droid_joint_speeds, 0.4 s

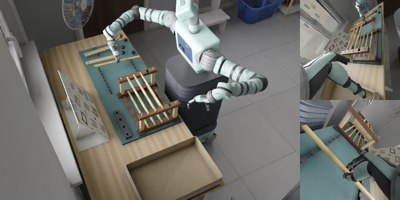R joints 54 73 -42 98 133 -79 -34, 495 -263 88, 0 -1 -100, 11 99 -1, 9, tips 12 30 105, 18 52 107, 4 52 108. L joints 123 144 -95 118 154 -95 -10, 299 463 281, 0 0 -100, -76 64 0, 81, tips 13 10 103, 18 -89 104, 3 -90 105. Torso joints 188. Base. Camera 962 1222 1489, -28 -58 -76, -90 43 1

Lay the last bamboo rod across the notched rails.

[0.40, 0.10, -0.13, 0.70, -0.59, 0.38, 1.40, 1.00, 0.000, 0.000, 0.000, 0.000, 0.000, 0.000, 0.000, 0.000, 0.000, 0.00, 0.00, 0.00, 0.00, 0.00, 0.00, 0.00, 0.00, 0.000, 0.000, 0.000, 0.000, 0.000, 0.000, 0.000, 0.000, 0.000, 0.000, 0.000, 0.000, 0.000]
